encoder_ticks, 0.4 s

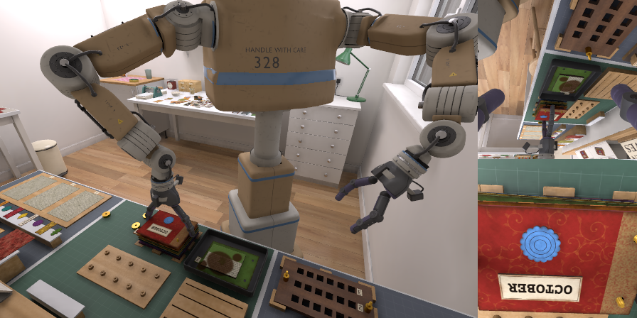R joints 48 67 -106 112 -39 -35 71, 186 -391 46, 3 -1 -100, 63 77 1, 126, tips 0 -81 142, 0 81 142. L joints 88 9 -127 67 -27 37 -38, 413 35 196, -21 -53 -82, 93 -37 0, 95, tips 0 56 146, 0 -55 147. Torso joints 670. Base. Camera 735 -343 560, -84 26 -48, 29 96 1
2591,2809,841,3323,1609,1654,2851,126,0,-81,142,0,81,142,3052,2151,604,2806,1744,2465,1615,95,0,56,146,0,-55,147,670,0,0,2048

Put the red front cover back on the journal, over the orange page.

2585,2806,840,3313,1619,1656,2843,126,0,-53,150,0,41,152,3051,2150,604,2804,1744,2467,1615,95,0,56,146,0,-56,147,670,0,0,2048
